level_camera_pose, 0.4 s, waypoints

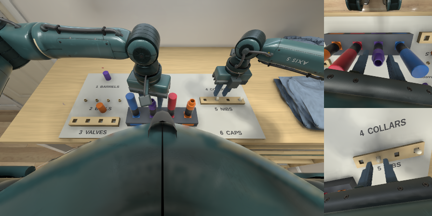R 245 405 336, 0 100 0, 100 0 0, 26. L -34 352 245, 1 100 1, -97 1 24, 44. Base. Head 0 57. Camera 476, 0 84 54, 100 0 0
R561601334500600500600500500026 L492588311501600501403501524044 B500500500 E500500

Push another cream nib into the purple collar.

L492588311501600501420501440044
